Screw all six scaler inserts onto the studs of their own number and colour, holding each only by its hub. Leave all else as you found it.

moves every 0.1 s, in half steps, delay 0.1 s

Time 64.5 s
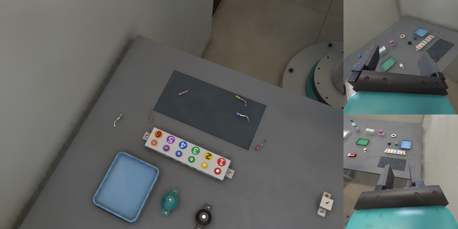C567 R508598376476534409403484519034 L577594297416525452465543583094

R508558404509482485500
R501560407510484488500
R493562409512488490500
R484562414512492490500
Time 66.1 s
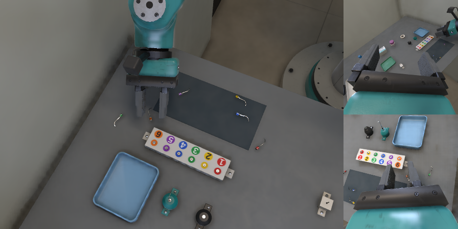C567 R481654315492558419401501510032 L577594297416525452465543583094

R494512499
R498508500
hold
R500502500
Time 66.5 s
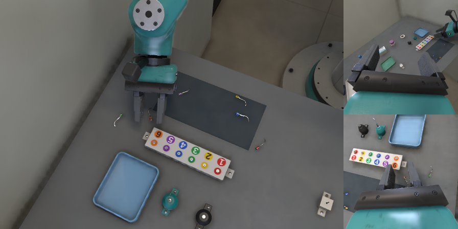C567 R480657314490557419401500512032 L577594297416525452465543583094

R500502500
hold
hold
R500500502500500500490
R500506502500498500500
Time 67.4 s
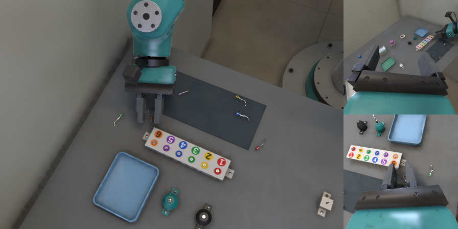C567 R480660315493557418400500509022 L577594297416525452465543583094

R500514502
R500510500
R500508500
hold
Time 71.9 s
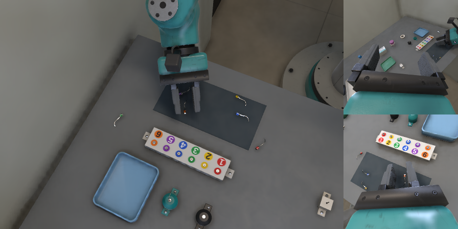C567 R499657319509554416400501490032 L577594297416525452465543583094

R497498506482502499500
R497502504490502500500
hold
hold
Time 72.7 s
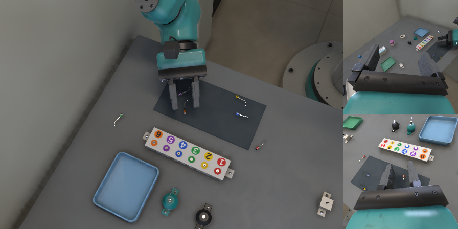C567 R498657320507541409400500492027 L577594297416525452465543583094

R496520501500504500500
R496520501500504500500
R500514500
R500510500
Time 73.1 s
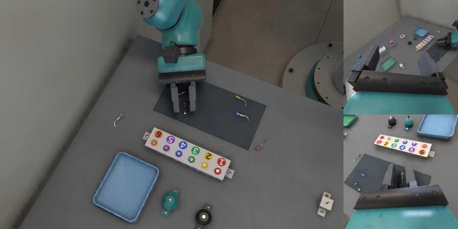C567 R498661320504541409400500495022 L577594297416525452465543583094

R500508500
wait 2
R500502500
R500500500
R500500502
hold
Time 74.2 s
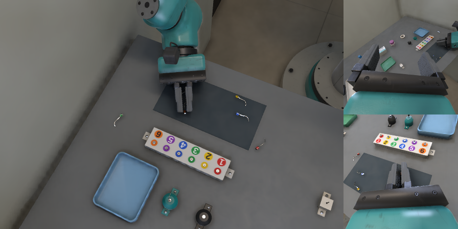C567 R498661321505542409400500495005 L577594297416525452465543583094

hold
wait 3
R500494500
R500486500
R500474498501496506500
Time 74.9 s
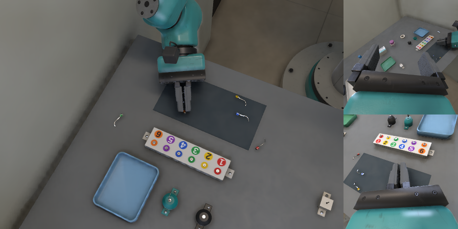C567 R498660321504542409400500495004 L577594297416525452465543583094

R500470498501490514500
R499464496503482525500
R497466493505474538500
R496472491509466550500
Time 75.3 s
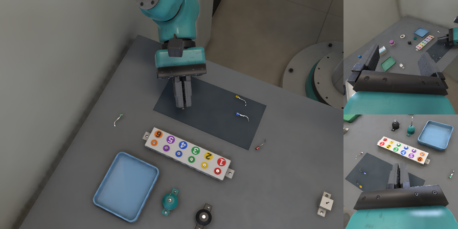C567 R498653320507544411402485485004 L577594297416525452465543583094

R491480492510460557500
R491480492511456561500
R491484492511456559500
R491486492513454559500
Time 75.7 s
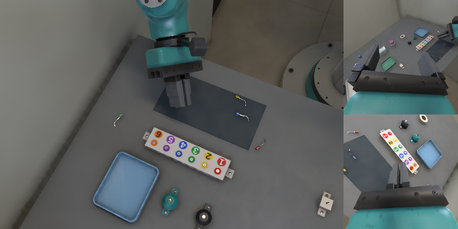C567 R496649319512555418427449455004 L577594297416525452465543583094

R491490492513452559500
R489492492514452557500
R489496492516452556500
R489498494518450556500
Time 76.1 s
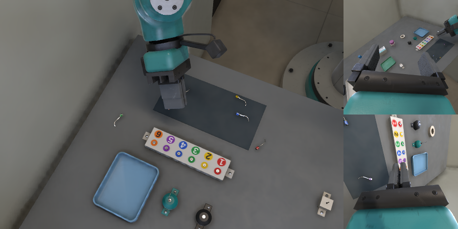C567 R494647317513569429476433430004 L577594297416525452465543583094

R489500494518450554500
R489502492519448552500
R489504492521448551500
R489508494523448549500
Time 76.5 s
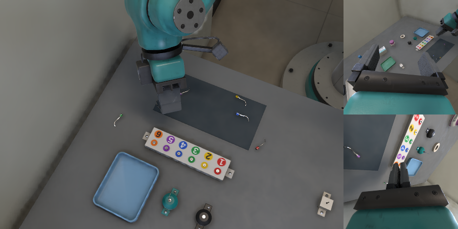C567 R491647316507583444532445423004 L577594297416525452465543583094

R487512493526446548500
R487512492526446544500
R487516492525448541500
R484520487522456535500
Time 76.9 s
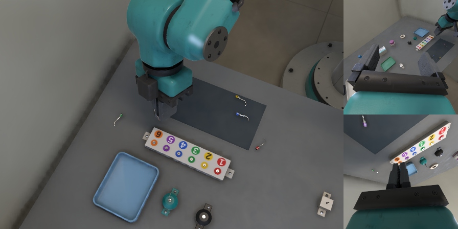C567 R488649314496592462575478438004 L577594297416525452465543583094

R485526481520466526500
R485530481513480517500
R489528482506488509500
R493524484
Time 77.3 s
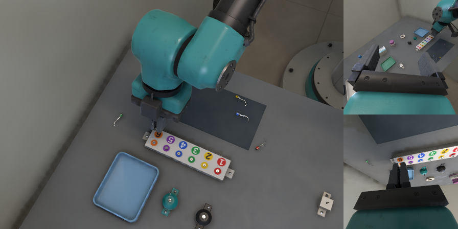C567 R485655311487595472589499455004 L577594297416525452465543583094

R496516489
R497510495
R497504495
R498504498
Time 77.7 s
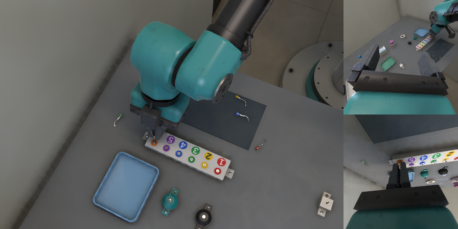C567 R484658309487595472590500457004 L577594297416525452465543583094

R500502498
hold
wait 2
R498506500502500500500
R496512497504500499500
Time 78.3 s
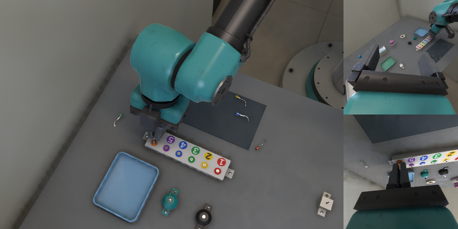C567 R484658308487595472590500456004 L577594297416525452465543583094

R498514498
R500512500
R500506502
R500508502502500498500
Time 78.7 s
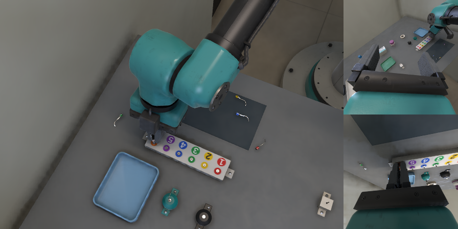C567 R484660308487596474590500456004 L577594297416525452465543583094

R500506502
R502508502502500498500
hold
hold
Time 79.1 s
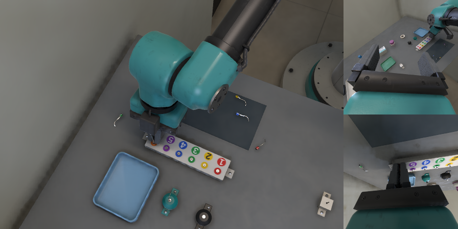C567 R484661308488596474590500457004 L577594297416525452465543583094

R503504505502502500507
R503504507
R501504504502500498500
R500504500
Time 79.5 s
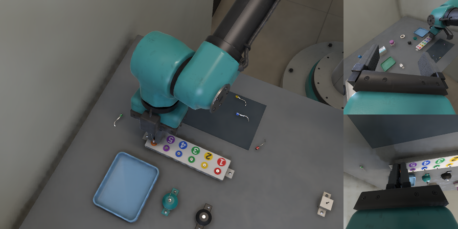C567 R484661308487596475590500456005 L577594297416525452465543583094

hold
hold
hold
R500504500502512500490
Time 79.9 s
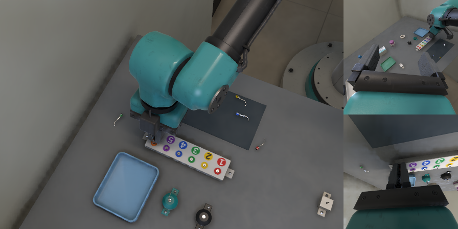C567 R484661308488596475590500456005 L577594297416525452465543583094

R502504498502524498500
R502504498502528498500
R503504496500526498500
R503504496502526498500
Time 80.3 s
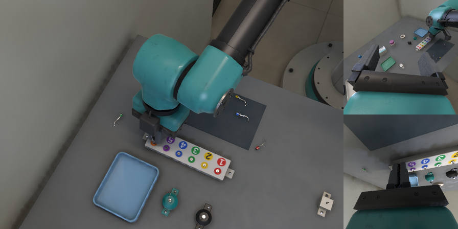C567 R484661308485596478583500444004 L577594297416525452465543583094

R503504496502526498500
R502498498500518500500
R500494500
hold
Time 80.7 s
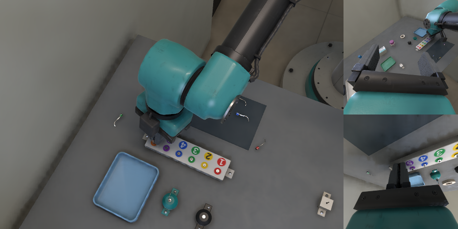C567 R485661308483597482572500431004 L577594297416525452465543583094

R500492500
hold
hold
R500492500500500500510
R500492500500500500508
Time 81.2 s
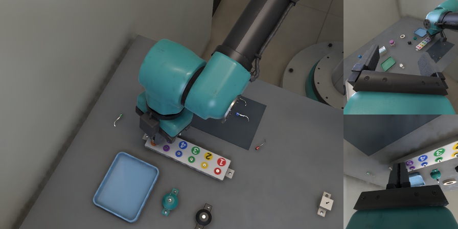C567 R485661308483597482572500430004 L577594297416525452465543583094

hold
hold
hold
hold
R502500502
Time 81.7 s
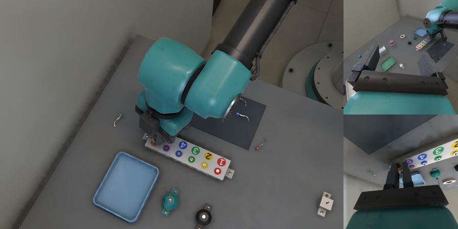C567 R485660308483597482572500430012 L577594297416525452465543583094

R504496503
R505488505
R509482508
R508470510496504499500
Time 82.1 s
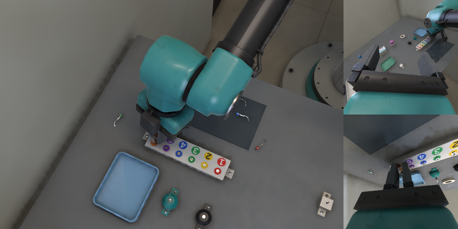C567 R486659308483597482572500431012 L577594297416525452465543583094

R508468510491512494500
R508466510484524489500
R507472507474534485500
R508480510465548479500
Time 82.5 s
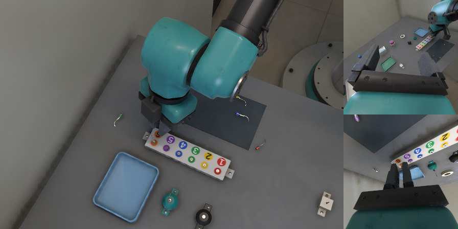C567 R487653310484596477565492424012 L577594297416525452465543583094

R510488514460558474520
R511490516461564470500
R509490516461564468500
R507492516461564468500
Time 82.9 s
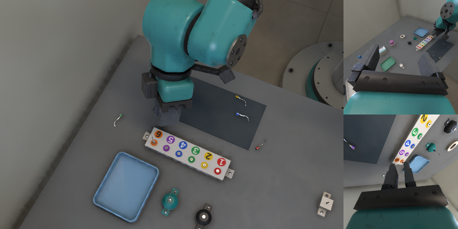C567 R489649313487589457525461411023 L577594297416525452465543583094

R507492518461566468500
R507494516463564469500
R505494517463564469500
R505496517463564469500
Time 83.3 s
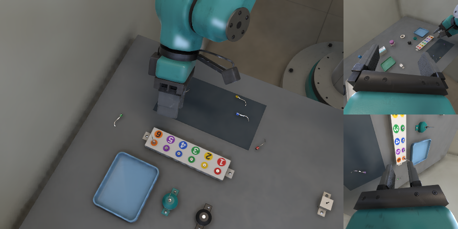C567 R491648316480577440471437428032 L577594297416525452465543583094

R505498519462564466500
R505500519462564466500
R503500519463566469500
R503502519463564471500
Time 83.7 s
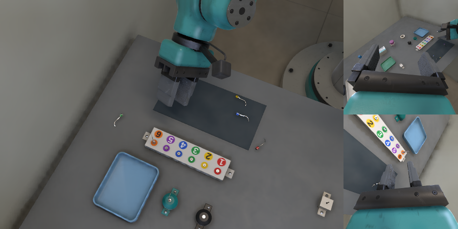C567 R492647320465565432429435474032 L577594297416525452465543583094

R504504521461564470500
R504504521458564474500
R502506523458564476500
R504508523457564478500
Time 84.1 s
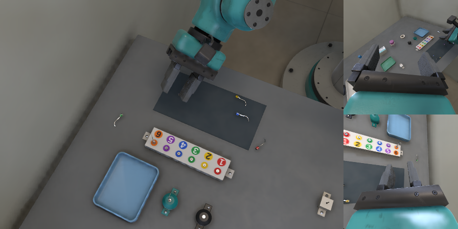C567 R493648325445555436417453531032 L577594297416525452465543583094

R504510523457564480500
R504514523458560484500
R504518523461554489500
R503520517471540493500
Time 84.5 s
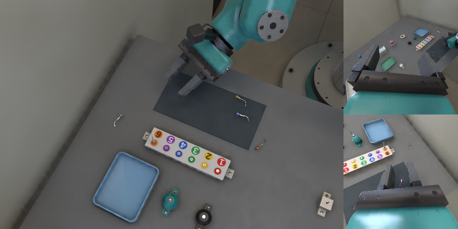C567 R493650330426546451439484578032 L577594297416525452465543583094

R502524511480528496500
R501520506490514498500
R502516502
hold
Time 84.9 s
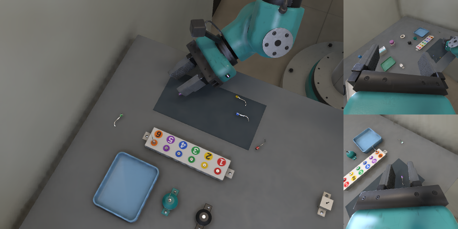C567 R494655333417541462458500591032 L577594297416525452465543583094

R500502500500500500500
hold
R500500500
R500502498500500500490
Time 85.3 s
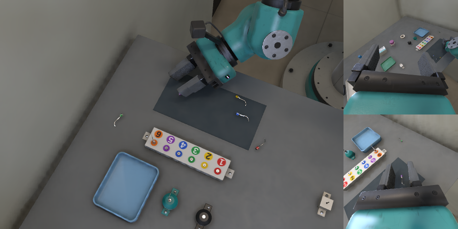C567 R494656333417541462458500591032 L577594297416525452465543583094

R500506498
R501512496500498500500
R499518496
R499522496500496500500
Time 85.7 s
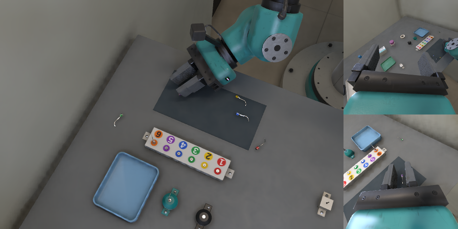C567 R494657333418542461458500591022 L577594297416525452465543583094

R500520498
R502516500
R500510500
R500506500
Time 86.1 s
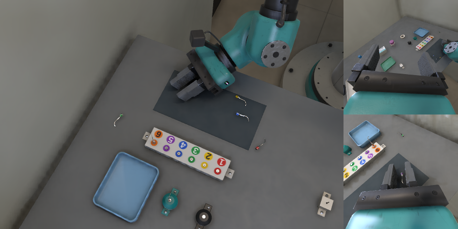C567 R494661332418542460456500590022 L577594297416525452465543583094

R500504500
hold
hold
R500502498
R500502498500500500478
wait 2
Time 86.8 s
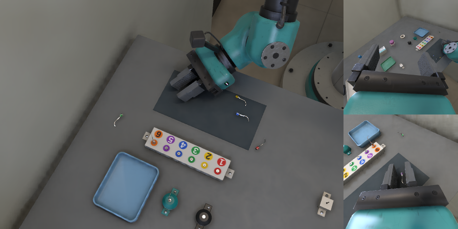C567 R494662332418541460456500590020 L577594297416525452465543583094

hold
hold
hold
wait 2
R500494500
